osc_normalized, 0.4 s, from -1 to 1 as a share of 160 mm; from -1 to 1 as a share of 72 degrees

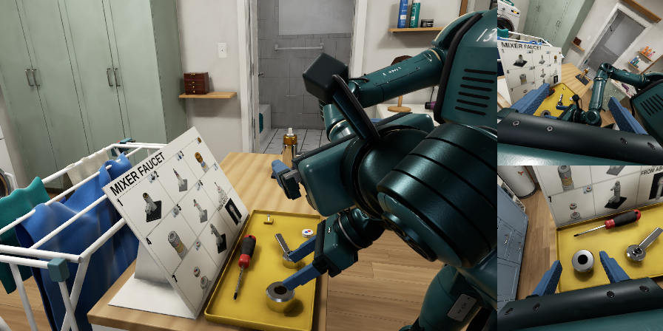R 394 126 90, 73 0 -69, 1 -100 1, 71. L 339 283 382, 34 -92 -19, -86 -39 33, 110. Base. Camera 332 667 508, 24 -90 -36, -97 -24 -3

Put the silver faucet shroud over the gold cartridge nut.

[0.108, -0.001, -0.245, 0.002, 0.002, 0.003, -0.28, 0.000, 0.000, 0.000, 0.000, 0.000, 0.000, -1.00, 0.000, 0.000, 0.000]
